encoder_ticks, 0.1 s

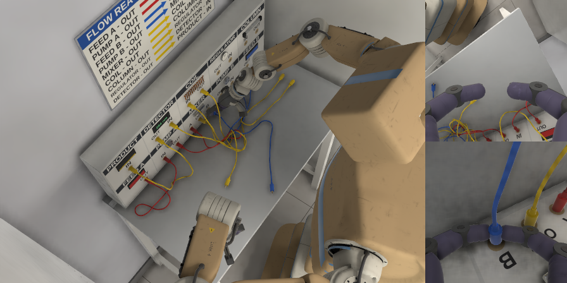R joints 63 38 -104 62 -14 -4 52, 563 -305 34, 56 26 -78, 34 79 51, 8, tips 0 -13 130, 0 11 130. L joints 103 32 -102 125 -73 0 43, 334 180 231, 9 -11 -99, 77 64 0, 22, tips 0 20 130, 0 -19 131. Torso joints 660. Base. Camera 134 492 1390, 25 -44 -86, -93 -35 -9
2769,2481,861,2751,1884,2005,2637,8,0,-13,130,0,11,130,3225,2407,885,3471,1212,2054,2539,22,0,20,130,0,-19,131,660,0,0,2048

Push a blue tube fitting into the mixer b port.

2770,2474,862,2734,1882,2015,2635,0,0,-4,125,0,-4,120,3225,2407,885,3470,1212,2054,2539,22,0,20,130,0,-19,131,660,0,0,2048
